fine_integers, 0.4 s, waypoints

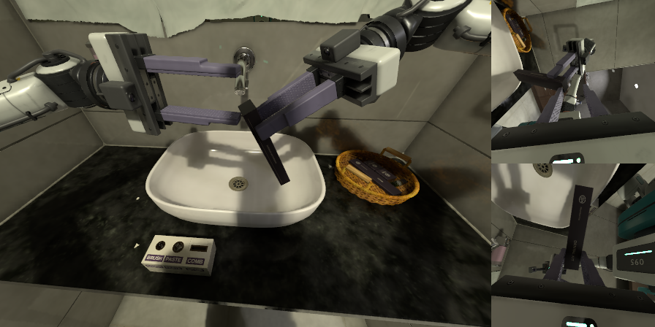R 395 -45 1065, -15 85 -50, -99 -17 0, 37. L 384 -1 1111, -28 -96 -1, 0 -1 100, 50. Base. Head -4 40. Camera 155 -6 1184, 76 -5 -64, -7 -100 0
39531,-4534,106466,-17387,14630,10064,3702,38362,-105,111101,15721,-2199,-2253,5009,0,0,0,-686,6988

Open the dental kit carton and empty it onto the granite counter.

39481,-4466,106405,-17432,14640,10064,3478,38358,-162,112367,15522,-2202,-2075,4995,18,-1,-3,-661,6988
